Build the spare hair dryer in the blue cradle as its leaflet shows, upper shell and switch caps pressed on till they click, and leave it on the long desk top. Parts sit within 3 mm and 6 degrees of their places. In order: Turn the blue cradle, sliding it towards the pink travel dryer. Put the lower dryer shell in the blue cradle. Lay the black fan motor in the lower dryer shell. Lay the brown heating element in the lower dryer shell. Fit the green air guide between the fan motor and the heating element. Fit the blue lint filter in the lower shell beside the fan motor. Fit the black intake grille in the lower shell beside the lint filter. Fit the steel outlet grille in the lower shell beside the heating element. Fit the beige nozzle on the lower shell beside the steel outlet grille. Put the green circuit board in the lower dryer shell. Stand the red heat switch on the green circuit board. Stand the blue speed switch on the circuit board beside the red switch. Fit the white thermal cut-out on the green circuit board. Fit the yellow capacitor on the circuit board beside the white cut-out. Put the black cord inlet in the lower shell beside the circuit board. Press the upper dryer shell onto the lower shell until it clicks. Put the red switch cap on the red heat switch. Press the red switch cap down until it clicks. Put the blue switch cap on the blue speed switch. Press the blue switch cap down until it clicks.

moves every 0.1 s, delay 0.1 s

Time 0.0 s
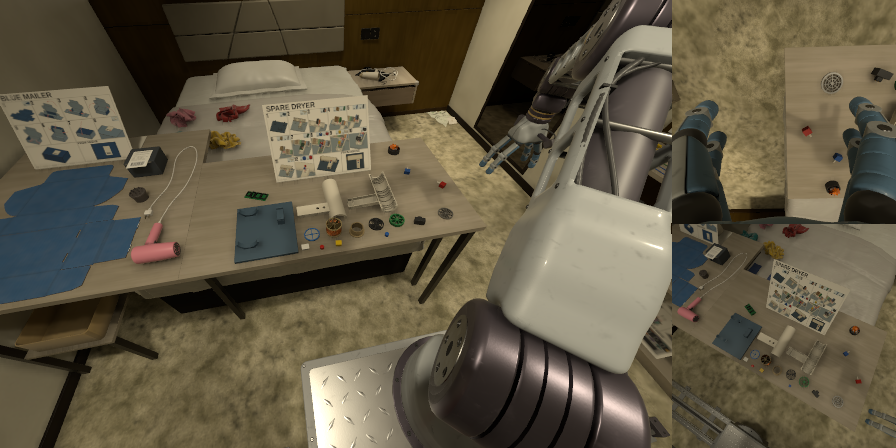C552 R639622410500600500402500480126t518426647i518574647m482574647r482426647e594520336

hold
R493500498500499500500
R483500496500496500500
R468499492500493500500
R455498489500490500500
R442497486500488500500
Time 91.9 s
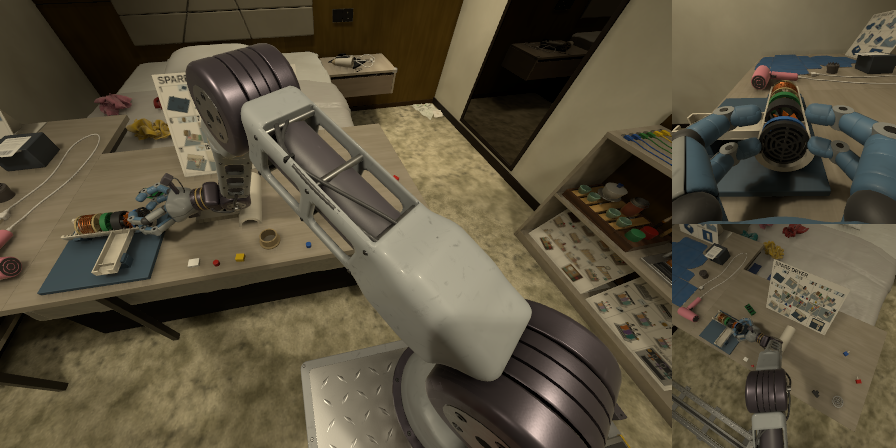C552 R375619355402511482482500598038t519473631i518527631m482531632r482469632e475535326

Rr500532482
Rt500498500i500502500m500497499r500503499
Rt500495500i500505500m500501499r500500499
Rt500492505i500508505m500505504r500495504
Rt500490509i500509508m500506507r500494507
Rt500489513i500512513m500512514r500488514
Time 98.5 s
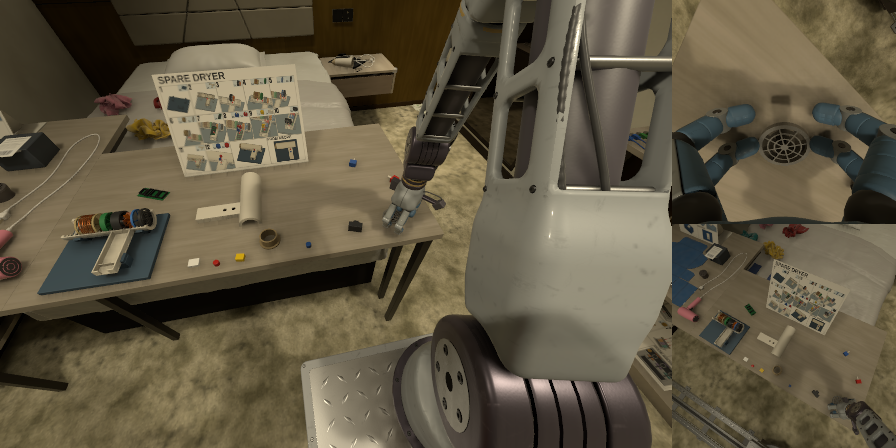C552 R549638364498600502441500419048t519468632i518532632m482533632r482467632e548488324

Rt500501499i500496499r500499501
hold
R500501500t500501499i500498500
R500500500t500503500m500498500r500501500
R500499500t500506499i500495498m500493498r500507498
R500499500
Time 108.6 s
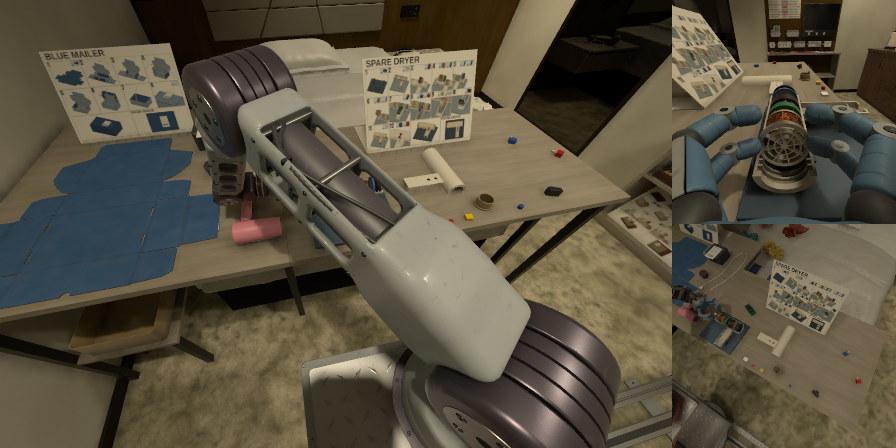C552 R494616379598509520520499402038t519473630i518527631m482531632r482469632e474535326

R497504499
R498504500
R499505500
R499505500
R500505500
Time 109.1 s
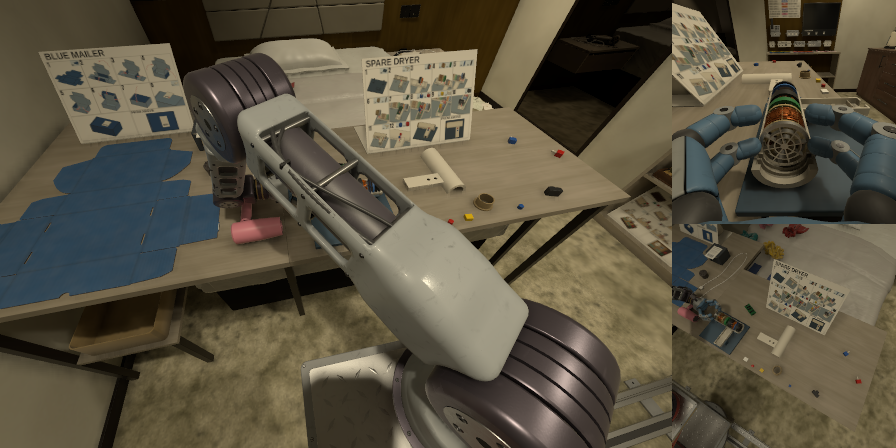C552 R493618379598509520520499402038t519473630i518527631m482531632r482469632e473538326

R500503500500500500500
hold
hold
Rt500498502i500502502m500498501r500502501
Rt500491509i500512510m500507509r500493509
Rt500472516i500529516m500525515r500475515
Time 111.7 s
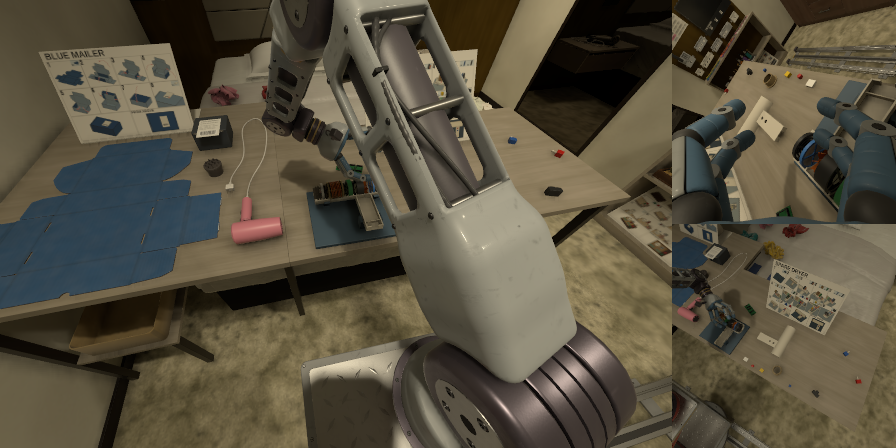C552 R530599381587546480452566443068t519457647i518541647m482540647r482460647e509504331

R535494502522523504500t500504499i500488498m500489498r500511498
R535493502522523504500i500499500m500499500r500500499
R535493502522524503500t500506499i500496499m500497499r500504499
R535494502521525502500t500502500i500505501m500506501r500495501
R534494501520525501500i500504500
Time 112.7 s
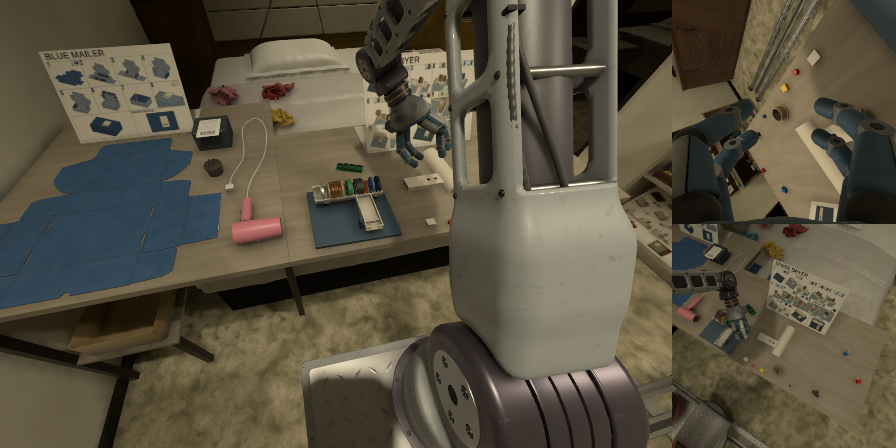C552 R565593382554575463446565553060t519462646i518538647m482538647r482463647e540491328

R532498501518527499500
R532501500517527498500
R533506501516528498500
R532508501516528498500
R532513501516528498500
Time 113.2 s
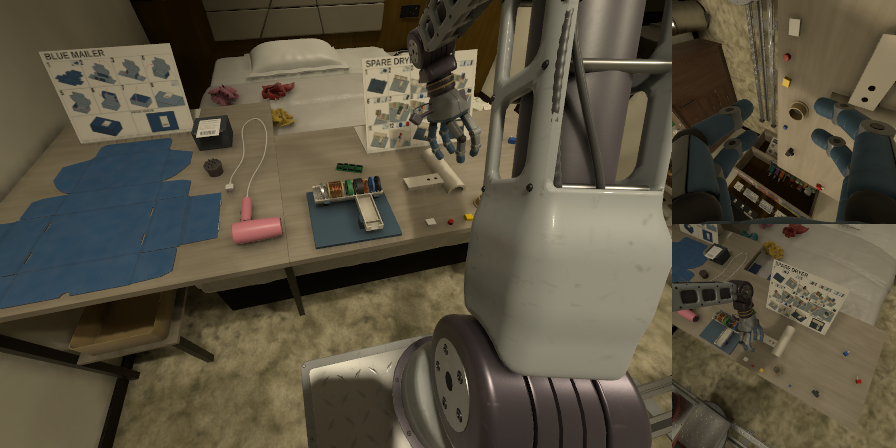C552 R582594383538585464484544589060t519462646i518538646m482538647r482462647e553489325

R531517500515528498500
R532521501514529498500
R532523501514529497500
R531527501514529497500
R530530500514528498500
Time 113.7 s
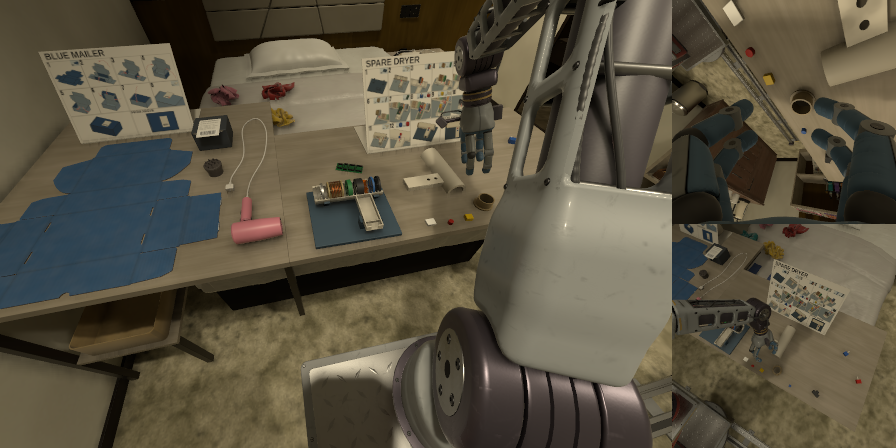C552 R597603384525592471530521593060t519462646i518538646m482538647r482462647e562491326

R529535500513527498500
R526536500511524498500
R519531501508519499500
R513523501506513499500
R507512500504507499500
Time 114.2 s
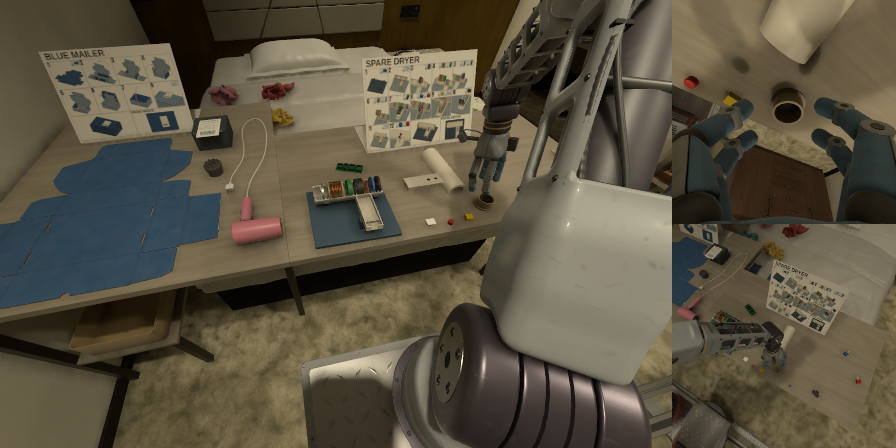C552 R610620384517596480569503572060t519462646i518538646m482538647r482462647e573498329

hold
hold
R500500500
hold
R501503499
R501507498
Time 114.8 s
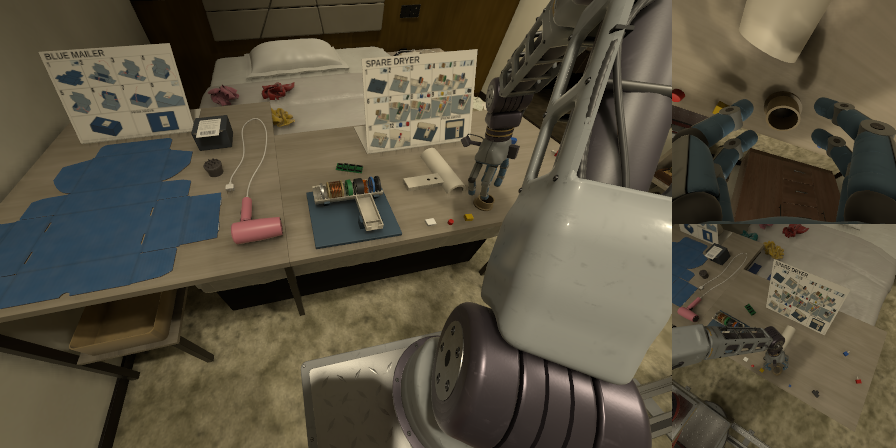C552 R612623384517597482573500568060t519462646i518538646m482538647r482462647e575499330

R501511498
R501512498
R501513498
R501512499
R500511500
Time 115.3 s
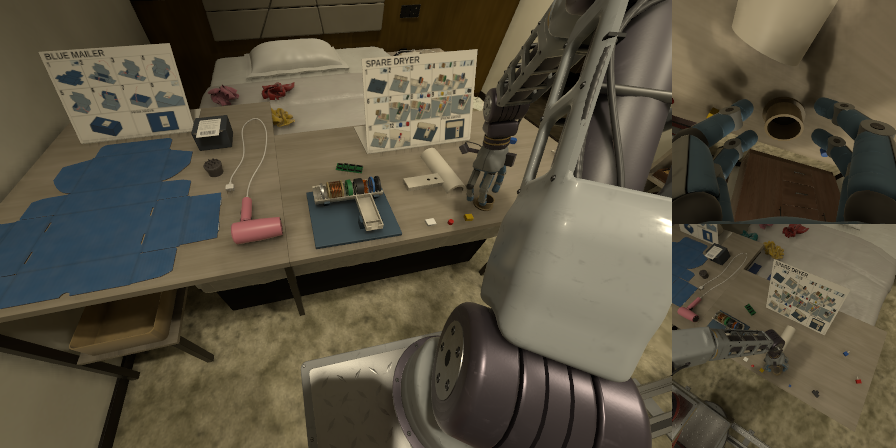C552 R612630383517597482573500568060t519462646i518538646m482538647r482462647e576502332

R500508500t500502500i500498500m500498500r500502500
R500506500t500505500i500495500m500495500r500505500
R500504500t500508500i500491500m500491500r500509500
Rt500510500i500489500m500489500r500511500
Rt500502500i500497500m500497500r500503500
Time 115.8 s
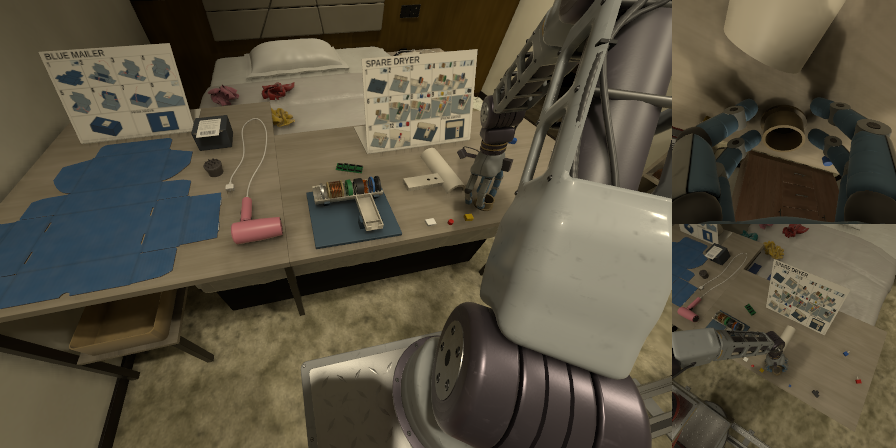C552 R612633383517597482573500568045t519470646i518531647m482531647r482470647e577504333

Rt500507499i500490498m500490498r500510498
Rt500511497i500484495m500482495r500518495
Rt500516495i500478493m500476492r500524492
Rt500511496
Ri500492498r500522493
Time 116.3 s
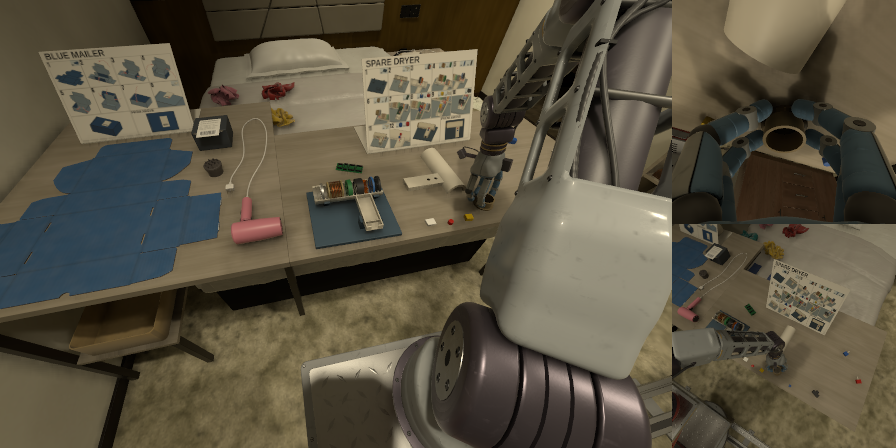C552 R612633383517597482573500568009t519485642i518510641m482528646r482472646e577503333

Rt500490504i500515506m500496500r500504500
Rt500489505m500495501
Rm500494500r500506500
Rm500492500r500507500
Rm500492499r500508500
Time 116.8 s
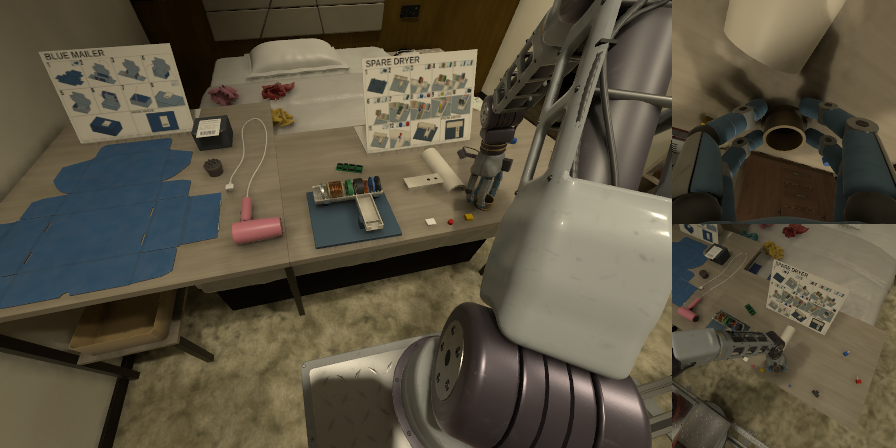C552 R612633383517597482573500568032t519476646i518524646m482529648r482471647e577503333

R500499500m500491498r500509499
R500493500m500490498r500510498
R499484500499499500500
R493472500498494501500m500489497r500511497
R486464500495487501500m500488497r500512497
R478462499492480501500r500513497
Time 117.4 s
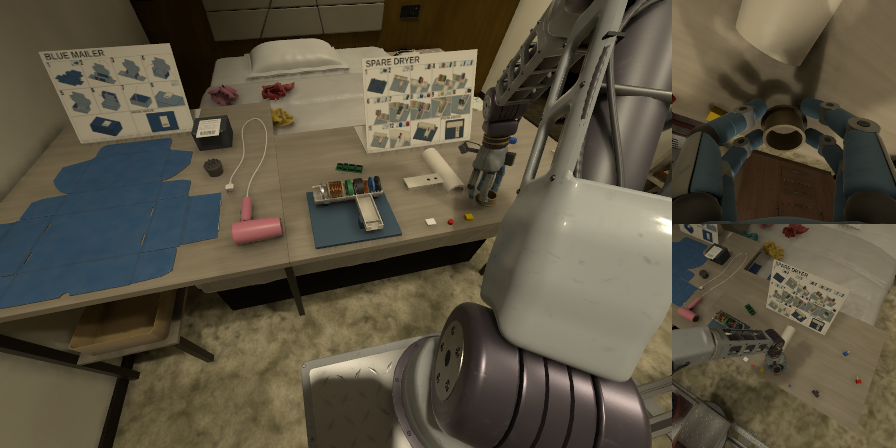C552 R611624383517597482569502572033t519476647i518525647m482528648r482471648e573498329

R471468499490474502500m500487496
R467478499488471503500m500486496r500514496
R467488499487470502500r500515496
R467494500487470502500m500485496
R467494499487471502500m500484496r500516495
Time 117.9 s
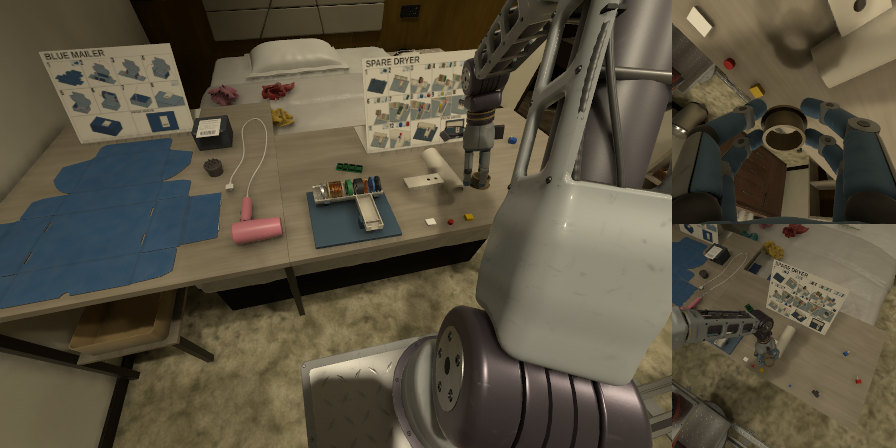C552 R597612382524594474532517593033t519476647i518525647m482528647r482472648e564493327

R466495499487471503500m500484495r500517495
R466494499486471503500m500483495
R466495499486471502500m500482495r500518494
R466495499485471502500
R465495499485472502500m500481494r500519494
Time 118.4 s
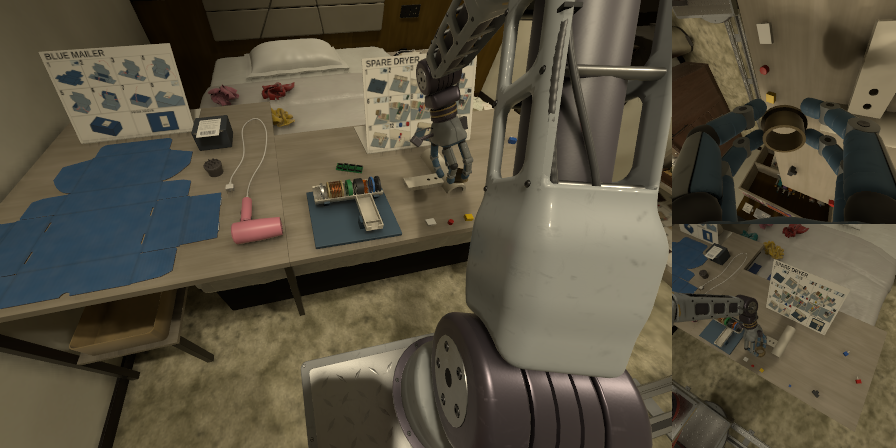C552 R578609382538587468476542587033t519476647i518525647m482528647r482472647e548493329

R465495499485472501500m500480494
R465494498484472501500r500520494
R465494498483472501500m500479494r500521494
R465495499483473501500m500479493r500521493
R464495499483473500500m500478493r500522493
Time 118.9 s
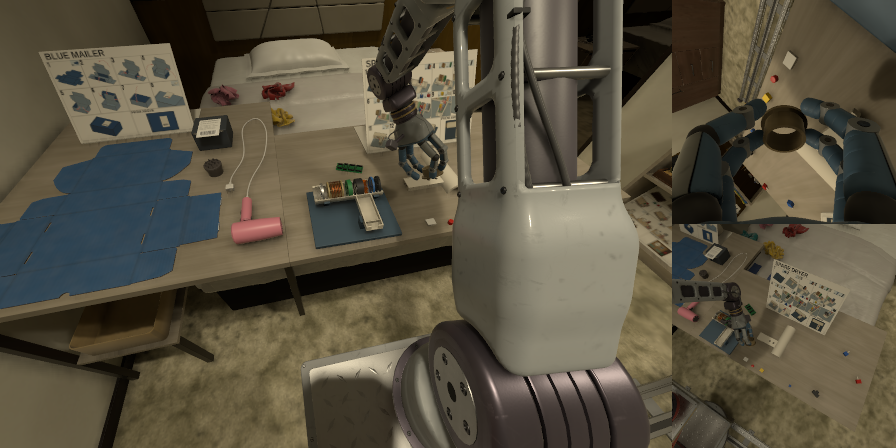C552 R560605381553578467438562549033t519476647i518525647m482528647r482472647e534494330

R464495499482474500500m500477493
R464494498482474500500r500523493
R464494498481474499500m500476492
R463494498481474498500r500524492
R463495498480475498500m500475492r500525492
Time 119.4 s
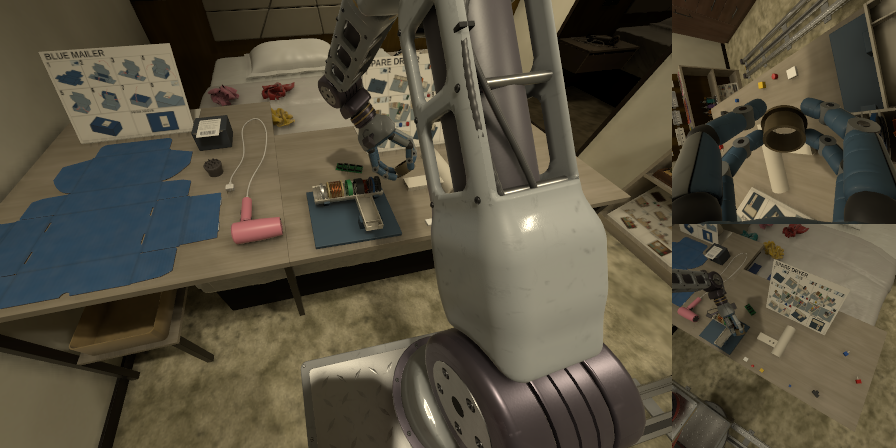C552 R541602380568568473428569493033t519476647i518525647m482528647r482472647e519497329

R463494497480475497500
R462495498480475496500m500474491r500526492
R462495498480476496500m500473491r500526491
R462495498479477495500r500527491
R462494498478477494500m500472490
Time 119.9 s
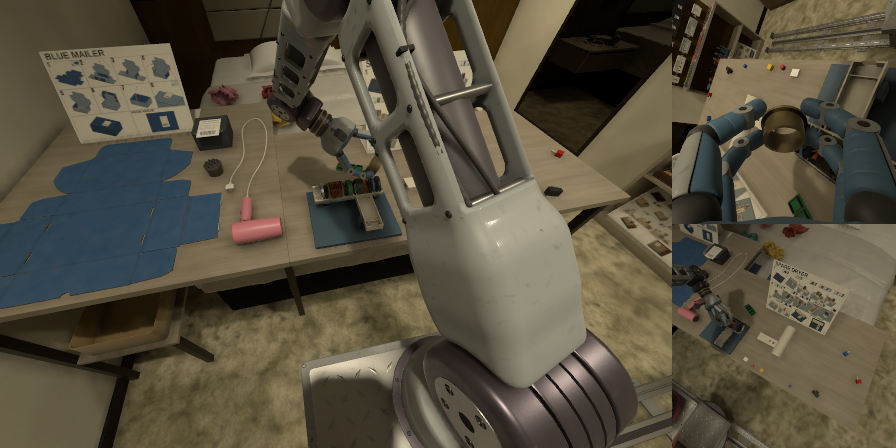C552 R522599379582555484448560440033t519476647i518525647m482528647r482472647e504502326

R461494497478477493500r500528491
R461494497478478492500m500471490
R460495497478478491500r500529490
R460498497478479490500m500470489
R459507497478480489500r500530490
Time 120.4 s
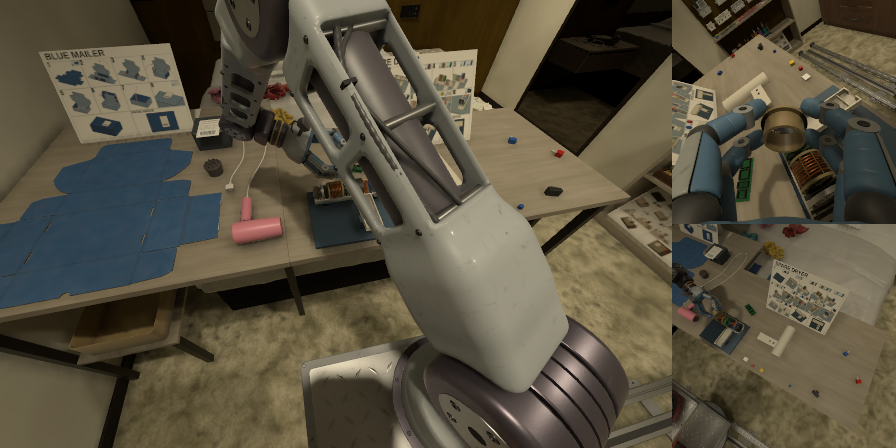C552 R502596378592540501487533406033t519476647i518525647m482528647r482472647e488509322

R460520498478481488500m500469488r500530489
R466535498482483489500r500531489
R474544498486487491500m500468488
R485541499492493495500r500532489
R494531500m500467487r500532488
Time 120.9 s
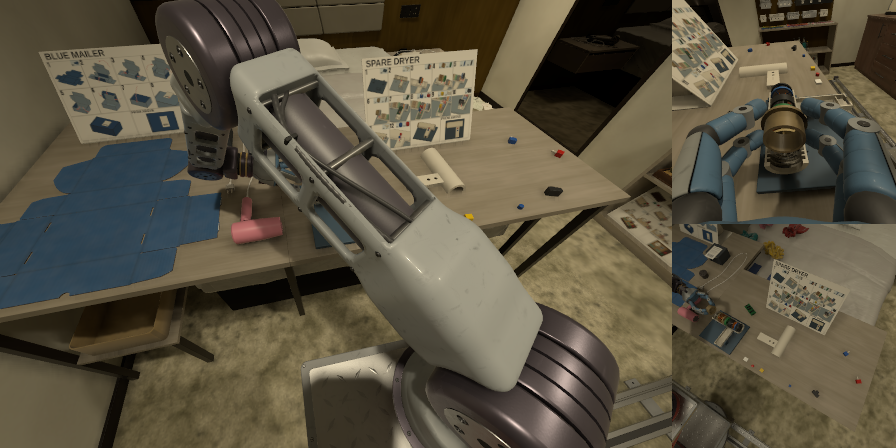C552 R485608378595526517517502401033t519476647i518525647m482528647r482472647e475524321

R499516500
Rm500466487r500533488
Rr500533487
Rm500465486r500534487
hold
R500501500499499499500m500464485r500535486
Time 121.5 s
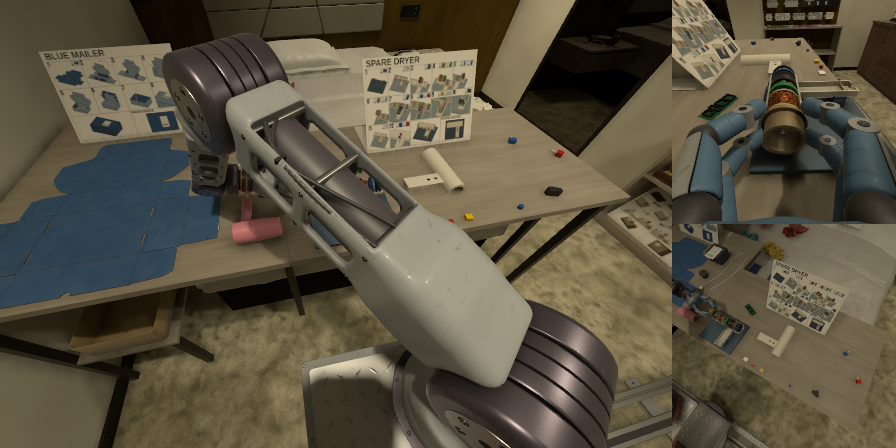C552 R484616377595525518519500402033t519476647i518525647m482528647r482472647e472531322

R500502500499499498500
R500503500m500463485r500536486
R500503500r500536485
R500503500m500463484
R500504500m500462484r500537485
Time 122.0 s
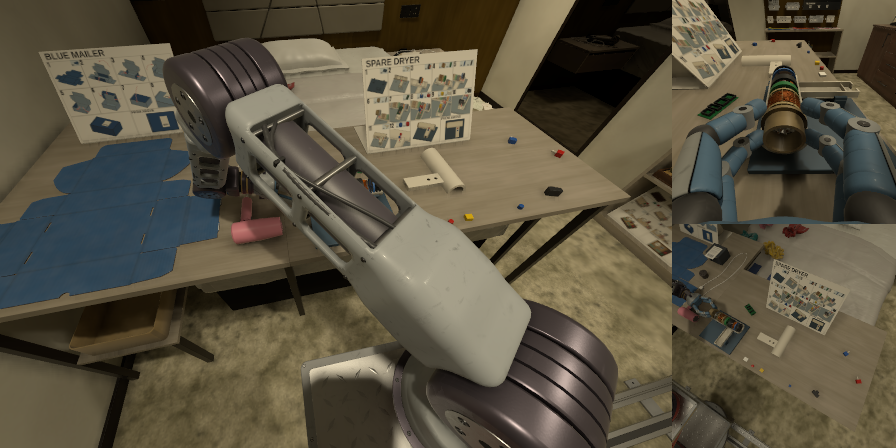C552 R484617377595524519520498402033t519476647i518525647m482528647r482472647e471532322

R500504500r500537484
R500504500r500538484
R500504500
R500505500m500462483
R500505500r500538483
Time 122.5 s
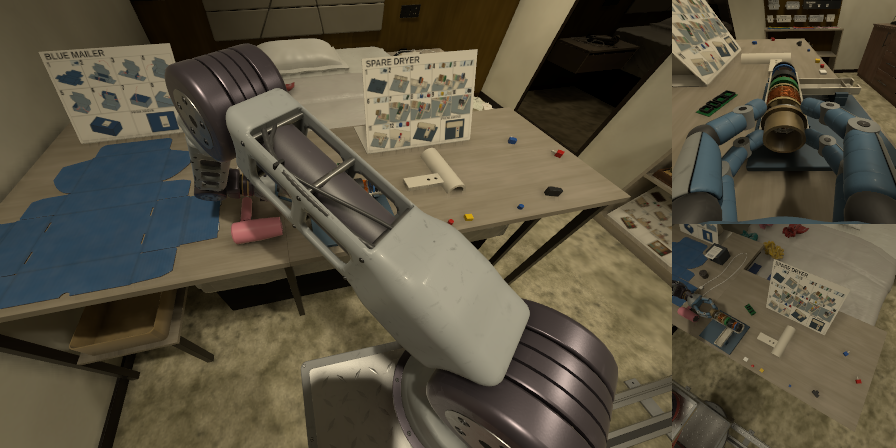C552 R484619377595524519520498402033t519476647i518525647m482527647r482473647e471534322

R500505500
hold
Rm500461483
Rr500539483
hold
Rm500497500r500503500
Rt500493502i500507502m500504502r500496502
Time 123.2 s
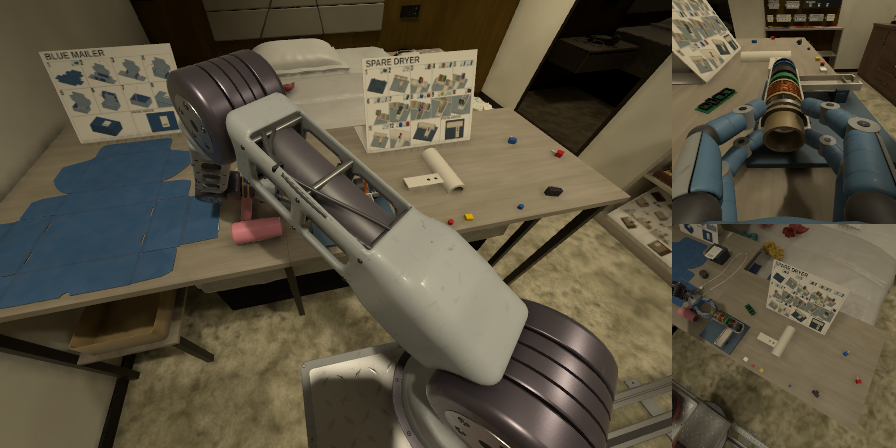C552 R484621377595524519520499402033t519476647i518525647m482527647r482472647e471535323

Rt500478504i500523504m500517503r500480503
Rt500461503i500537503m500536502r500469502
Rt500461499i500538499m500541499r500459498
Rt500472496i500528496m500528497r500470496
Ri500516496m500516496
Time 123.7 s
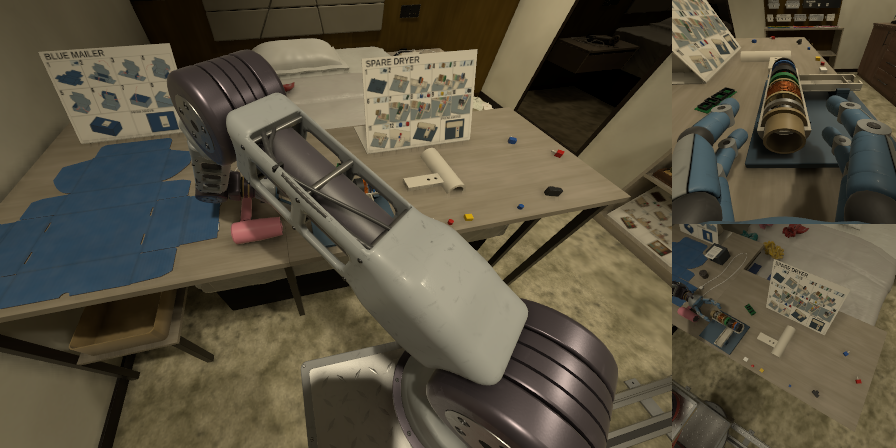C552 R484621377595524519520498402102t519440651i518558651m482558651r482443650e471535323

Rt500494498
Ri500504499
hold
R500499500t500505500i500498500m500498500r500502500
R500495500t500509500i500494500m500494500r500506500
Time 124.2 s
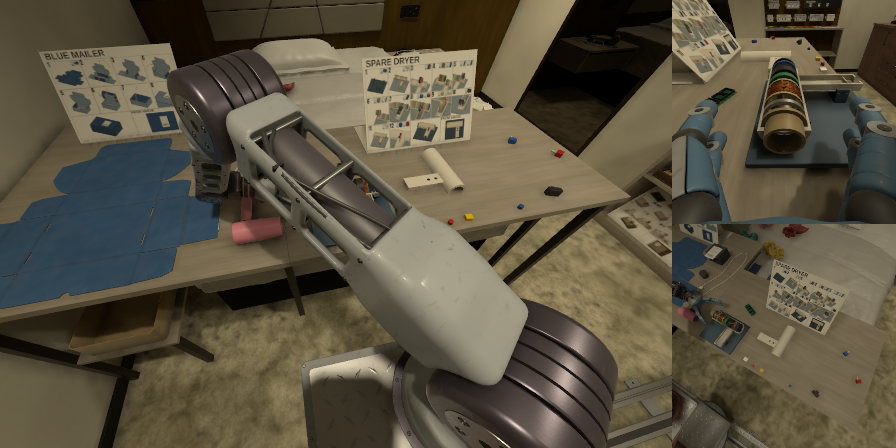C552 R484621377595524519520498402126t519425647i518574647m482574647r482427647e471535323

R500490500t500512500i500491500m500491500r500509500
R501485502500500501500t500510500i500490500m500490500r500510500
R503481504500501503500t500508500i500490500m500490500r500510500
R506476509499502507500t500505500i500489500m500490500r500510500
R509475513498504511500t500504500i500489500m500490500r500511500
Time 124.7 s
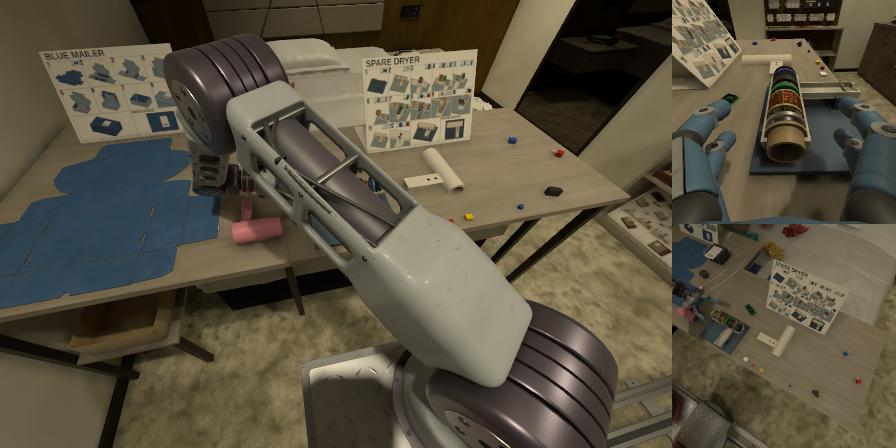C552 R485614379595527518519499402103t519441647i518560647m482560647r482440647e474527322

R513478517498505515500t500505500i500489500m500490500r500511500
R515483520498505516500t500506500i500489500m500490500r500511500
R515488521498505517500t500507499i500489495m500490497r500511495
R515494522498505518500t500507499i500489491m500489493r500511490
R516497522498505518500t500508499i500489487m500489489r500511487
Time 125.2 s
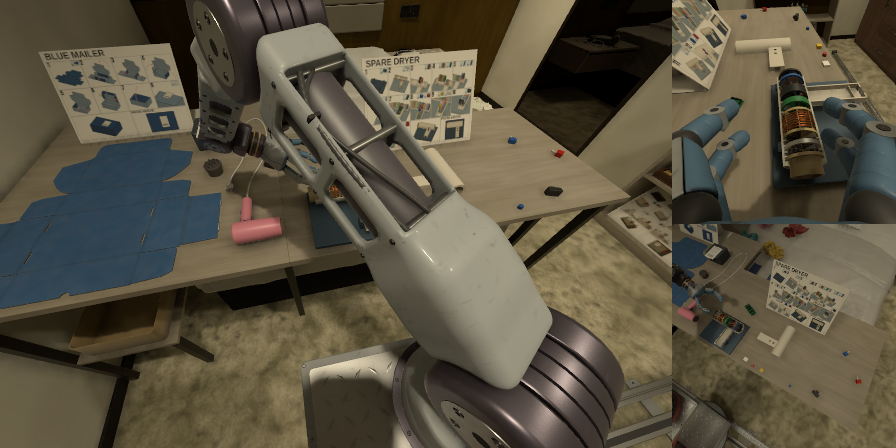C552 R491605388585552509511499401077t519450647i518543645m482545646r482458645e488514325

R516498522499505518500t500508496i500490488m500490487r500510488
R515499521499505518500t500509493i500490492m500490490r500510493
R516500521500505518500t500509489i500496496m500496494r500504496
R516503521500505518500t500509488i500497499m500497498r500503499
R516505521500506518500t500510491i500498499m500497499r500502499
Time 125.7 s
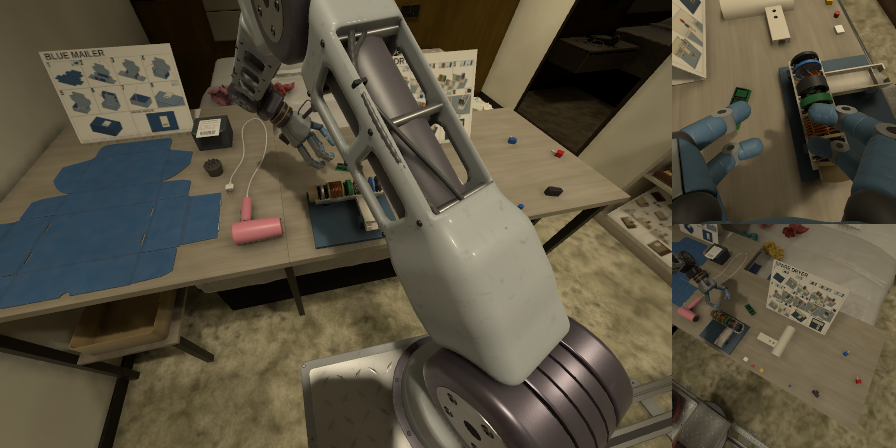C552 R498606398567574501502499400051t519462639i518529631m482530631r482471631e499509329

R516510521500505518500t500505500i500497499m500496499r500503499
R516513521501505518500t500500505i500491497m500491497r500509497
R516516521502505518500t500496501i500499500m500499500r500501500
R516518521502505518500t500501496r500498501
R516520521502505518500t500503495
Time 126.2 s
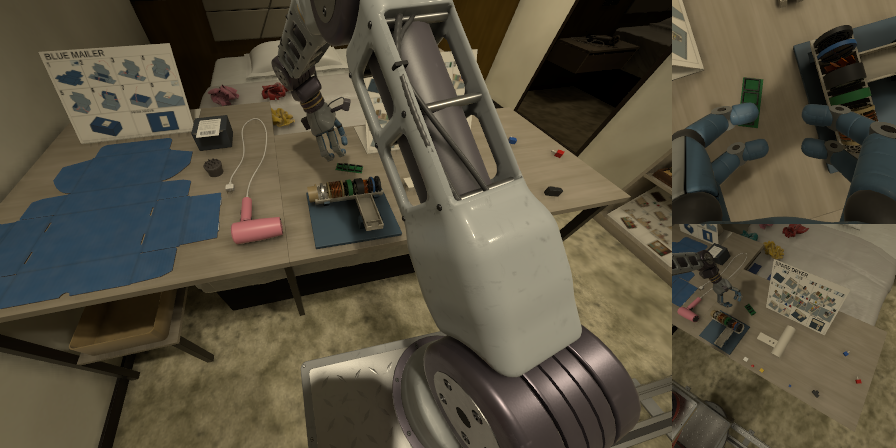C552 R505612409540592497493500400039t519469636i518523629m482524629r482477629e512507335

R516521520502505517500t500504497i500502501
R515522518502505516500
R513521516502505514500t500502500i500501500
R510520513503504512500
R508518510502502509500
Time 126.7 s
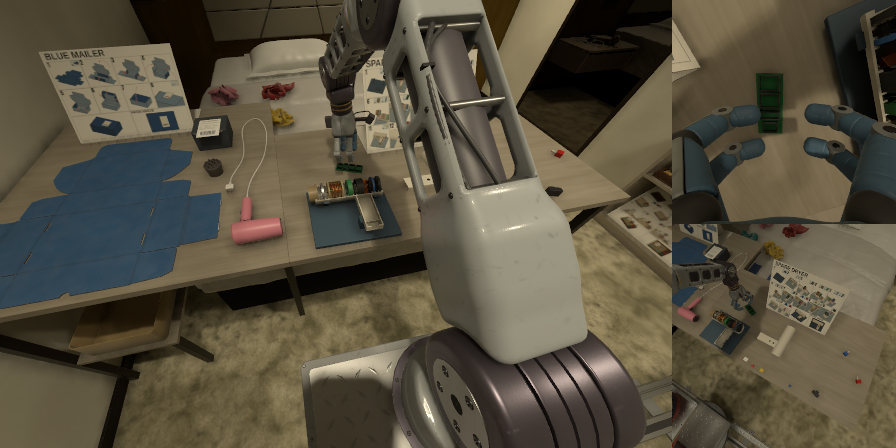C552 R512623419512599497484499401038t519472631i518526631m482527630r482473631e524511342

R506513508502502507500
R505510506501502505500
R502505503501501503500
hold
hold
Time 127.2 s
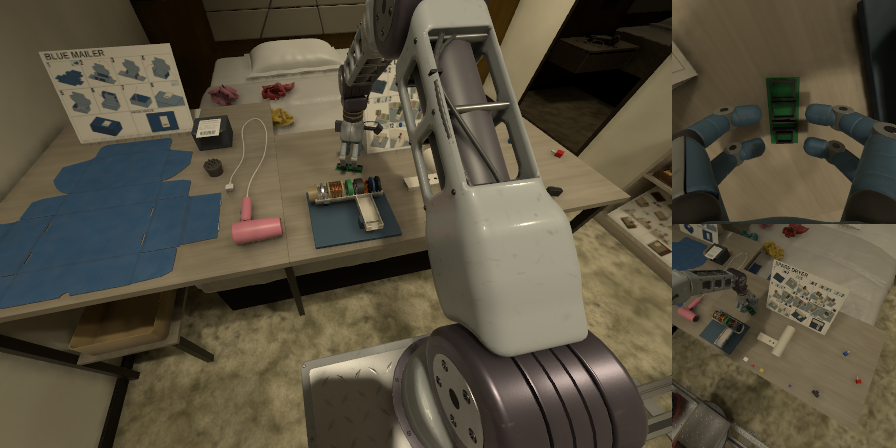C552 R515629423500600500480500402038t519473631i518527630m482527630r482473631e529514345

hold
R501502499
R502506499
R502510500
R501511500
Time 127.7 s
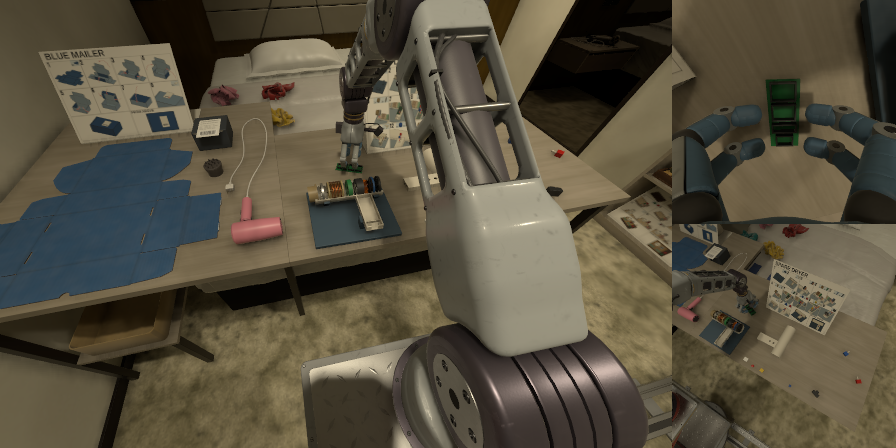C552 R515631423500600500480500402038t519473631i518527630m482527630r482473631e529515345

R500511500
R500511500
R500510500
R500507500t500502500i500498500m500498500r500502500
R500505500t500505500i500495500m500495500r500505500
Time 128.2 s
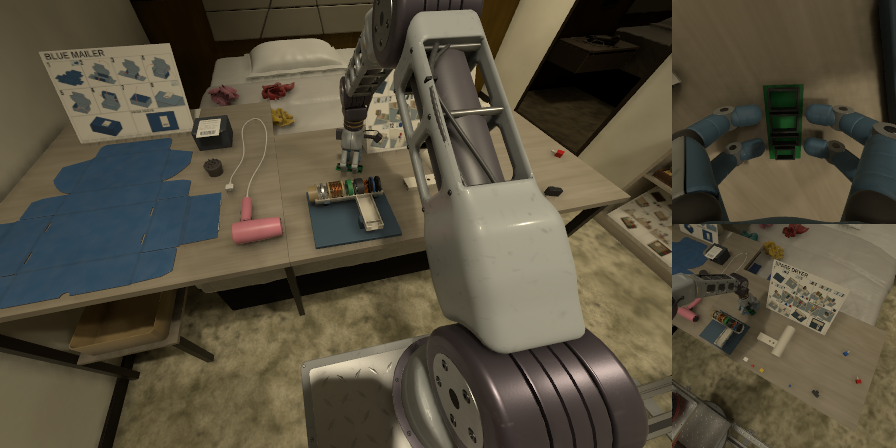C552 R516636423500600500480500402038t519473631i518527630m482527630r482473631e529518347

R500504500m500492500r500508500
Ri500495500m500495500r500505500
Rt500502500i500495500m500495500r500505500
Rt500502500i500495500m500501500r500499500
Rt500503500m500501500r500500499
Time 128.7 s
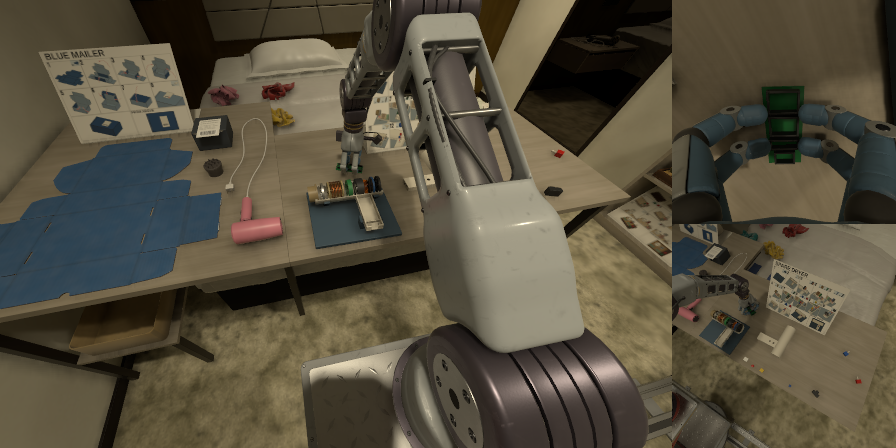C552 R515637423500600500480500402026t519478631i518520630m482521631r482479631e529518347

Rt500501500i500501500
Rt500502498i500494497m500493497r500507497
Rt500502498r500507498
Rm500493498
Rt500502499
Rt500503499i500494498r500508498
R500500500t500504498i500493497m500493497r500509497
R500495500i500492497m500492497
R500487500t500505498i500491496m500491497r500510496
R500474500500502500500i500490496m500490496r500511495
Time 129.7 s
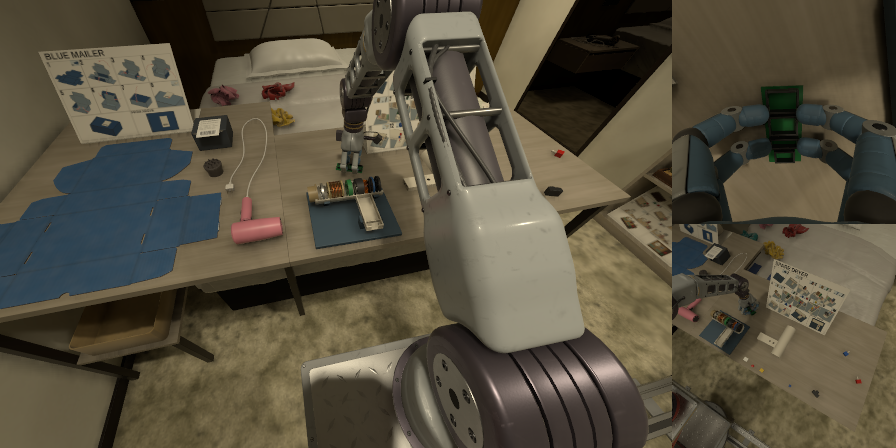C552 R516637423500600500480500402024t519480630i518519630m482520630r482479630e529518347

R500466500500506500500t500506497i500489495m500489495r500512494
R500468499500516500500r500513494
R499477500500525500500t500507496i500488494m500488494r500514493
R499487499499530500500i500487494m500487494r500515493
R499493498499531500500t500508496i500486493m500486493r500516492
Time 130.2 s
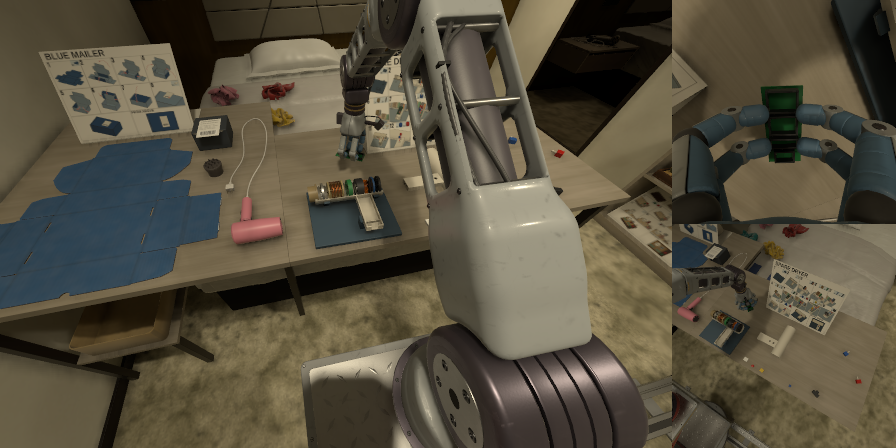C552 R515622423500600500455500411023t519480630i518519630m482520631r482479630e530510342

R500495497500532500500m500485493
R500495496500532499500t500509495i500485492m500484492r500517491
R500495496500532499500i500484491r500518490
R500496495500531500500t500510495i500483491m500483491r500519490
R501495494500531500500
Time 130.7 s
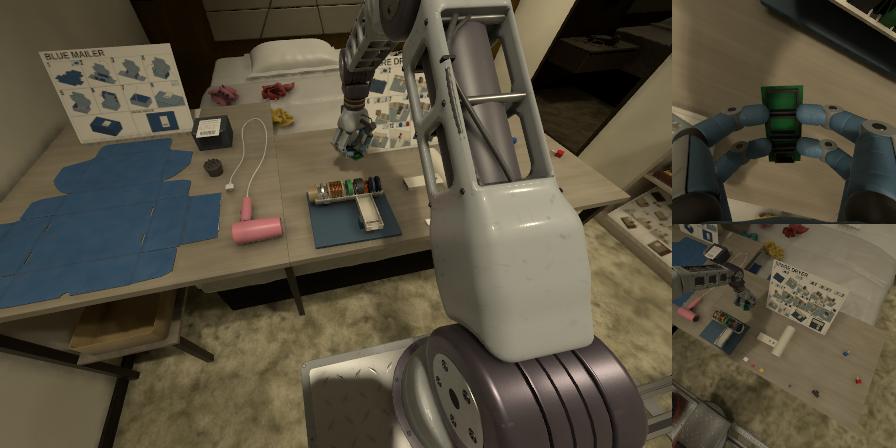C552 R515619421501600500413500450023t519480630i518519630m482520631r482479630e530507340

R501496493500532500500t499511494i500481490m500481490r500520489
R501496493500532500500i500481489m500481489r500521488
R501495492500532500500
R501496491500532500500t500513493i500479488m500479488r500523487
R501495490500532500500
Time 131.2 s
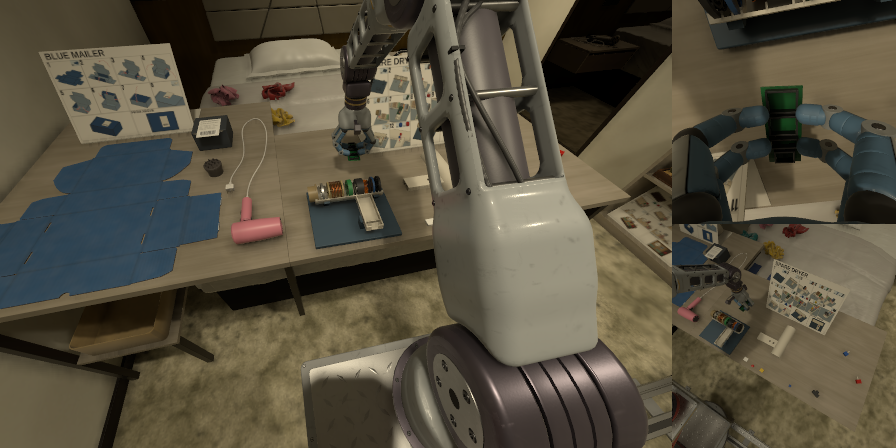C552 R516617417500600500400500499023t518480630i518519631m482520631r482479630e530504338

R502495489500532500500i500478487m500478487r500524486
R502495488500532500500t501514492i500477486m500477486r500524485
R502496487500532500500i500477485m500476485r500525484
R502496487500531500500t500515492
R502496486500531500500m500476486
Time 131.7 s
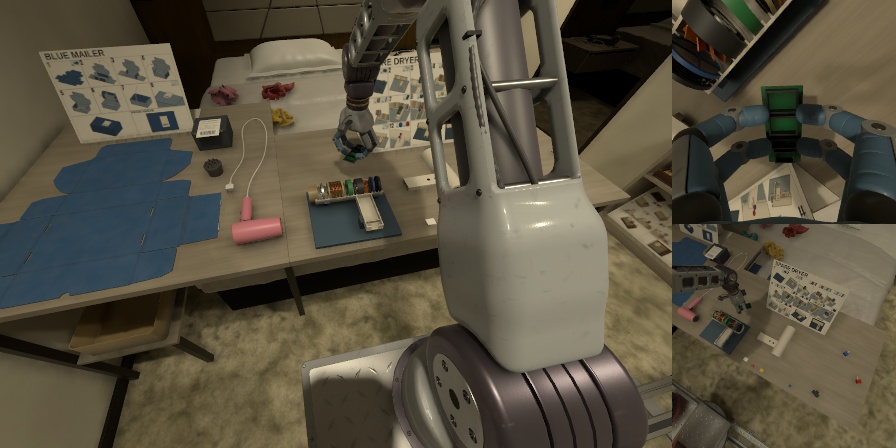C552 R516615412500600500416500555023t519480630i518519631m482520631r482479630e531499334

R503495485500532500500
R503495484500532500500
R503495484499532500500
R503496483499532500500
R503495482500532500500
